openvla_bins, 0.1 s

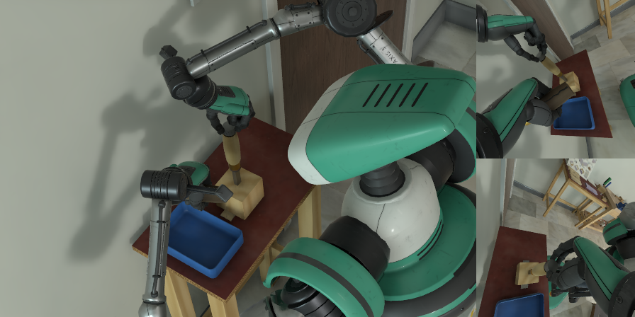R -18 -67 1632, 2 65 76, 90 -34 27, 20, tips 17 29 124, 23 66 125, 6 63 125, -10 42 56, -22 42 51. L -73 88 1568, 9 62 78, -23 77 -59, 0, tips 16 -41 123, 22 -52 124, 5 -47 123, -13 -47 122, -28 -50 109. Base. Camera 1493, -9 -62 -78

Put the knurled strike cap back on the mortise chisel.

128 128 128 127 126 129 20 128 123 129 128 132 129 128 130 129 128 128 128 128 128 128 128 128 128 128 128 128 0 128 128 128 128 128 128 128 128 128 128 128 128 128 128 128 128 128 128
